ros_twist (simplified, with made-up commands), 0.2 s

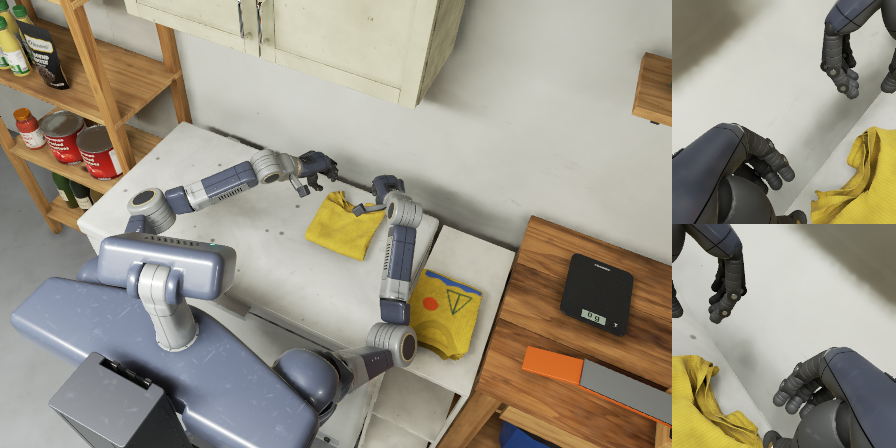R 713 -105 135, 30 20 -93, 78 50 36, 24, tips 15 29 124, 21 67 125, 4 68 125, -12 69 122, -28 71 110. L 703 52 135, 33 -16 -93, -84 40 -36, 28, tips 15 -25 125, 21 -68 125, 4 -68 125, -13 -69 122, -28 -71 109. Base. Camera -236 -373 1211, 59 24 -77, 44 -90 5

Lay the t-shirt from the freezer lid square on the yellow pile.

right_twist: {linear: {x: -0.131, y: 0.012, z: -0.018}, angular: {x: -0.04, y: 0.03, z: 0.03}}
right_gripper: {position: 0.028}
right_thumb: {thumb_x: 0.000, thumb_y: -0.017, thumb_z: 0.005}
right_index: {index_x: 0.000, index_y: 0.005, index_z: 0.005}
right_middle: {middle_x: 0.000, middle_y: 0.000, middle_z: 0.000}
right_ring: {ring_x: 0.000, ring_y: 0.000, ring_z: 0.000}
right_little: {little_x: 0.000, little_y: 0.000, little_z: 0.000}
left_twist: {linear: {x: -0.125, y: -0.025, z: -0.017}, angular: {x: 0.01, y: 0.05, z: -0.03}}
left_gripper: {position: 0.028}
left_thumb: {thumb_x: 0.000, thumb_y: 0.000, thumb_z: 0.000}
left_index: {index_x: 0.000, index_y: 0.000, index_z: 0.000}
left_middle: {middle_x: 0.000, middle_y: 0.000, middle_z: 0.000}
left_ring: {ring_x: 0.000, ring_y: 0.000, ring_z: 0.000}
left_little: {little_x: 0.000, little_y: 0.000, little_z: 0.000}
cmd_vel: {linear: {x: 0.000, y: 0.000}, angular: {z: 0.00}}
